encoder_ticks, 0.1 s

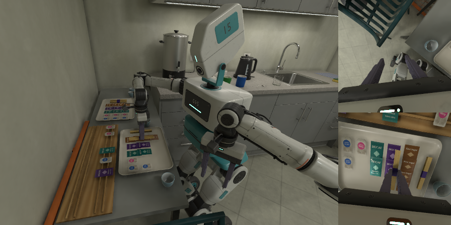R joints 91 47 -87 122 -87 92 -91, 374 -165 60, 1 1 -100, -23 -97 -1, 16. L joints 123 82 -91 137 -63 107 -90, 263 308 167, 0 0 -100, 51 -86 0, 70. Torso joints 230. Base. Camera 616 592 650, -42 -77 -48, -89 46 5
3088,2578,1061,3435,1058,3099,1012,16,3445,2977,1009,3611,1330,3265,1029,70,230,0,0,2048

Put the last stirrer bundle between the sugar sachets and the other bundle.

3088,2693,1053,3491,1055,3098,958,14,3442,2978,1007,3614,1326,3262,1030,70,232,0,0,2048
